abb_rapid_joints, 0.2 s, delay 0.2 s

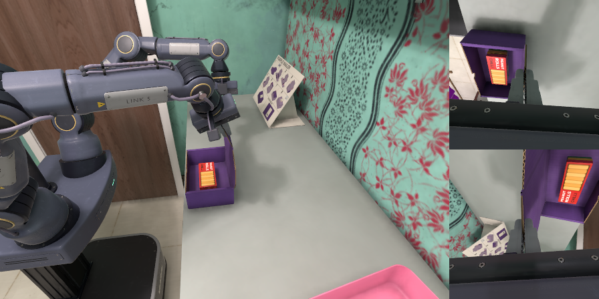R joints -2 33 17 72 -7 57 -80, 602 -73 1057, 31 46 -84, -94 0 -34, 2. L joints 0 48 13 49 -11 85 -80, 615 150 994, -2 -32 -95, 100 0 -2, 2. Torso joints 456. Base. Camera 550 -642 1402, 6 81 -58, 99 -11 -4
T_ROB_R: MoveAbsJ [-2.4,32.8,17.2,71.5,-7.3,57.2,-79.8], vmax, fine, tool0;
T_ROB_R: g_MoveTo 2.2;
T_ROB_L: MoveAbsJ [0.4,47.6,13.0,49.3,-10.7,84.9,-80.0], vmax, fine, tool0;
T_ROB_L: g_MoveTo 1.8;
Set_torso [455.5];
Set_base [0.0,0.0,0.0];

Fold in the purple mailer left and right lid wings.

T_ROB_R: MoveAbsJ [4.3,21.5,20.0,106.2,-12.5,3.9,-90.2], vmax, fine, tool0;
T_ROB_R: g_MoveTo 0.0;
T_ROB_L: MoveAbsJ [0.3,47.8,12.9,49.1,-10.6,84.9,-79.8], vmax, fine, tool0;
T_ROB_L: g_MoveTo 0.0;
Set_base [-0.1,0.0,0.0];
